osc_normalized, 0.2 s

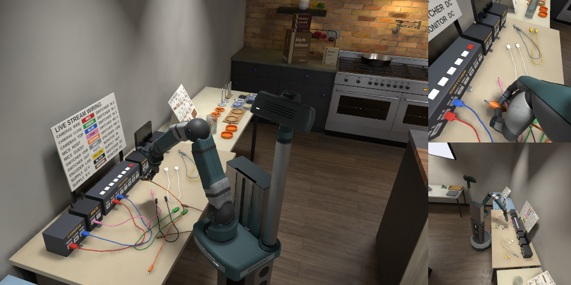R 160 -516 1010, 61 -9 -79, -74 -42 -52, 1, tips 18 35 106, 19 55 107, 6 46 62. Base. Camera 752 862 2043, -53 -70 -48, -81 58 3

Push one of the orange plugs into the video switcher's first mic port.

[0.115, -0.207, -0.259, -0.068, -0.012, 0.042, 1.00, 0.000, 0.000, 0.000, 0.000, 0.000, 0.000, 0.000, 0.000, 0.000, 0.000, 0.000, 0.000]
